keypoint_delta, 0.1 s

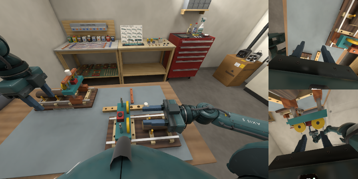R 44 304 186, -99 11 3, -3 -1 -100, 46. L -352 271 232, 0 100 0, -9 0 100, 58. Base. Camera 512, 0 67 74, 100 0 0

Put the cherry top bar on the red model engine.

R510480528515532518501532540 L500500500500500500500500500 B500500500
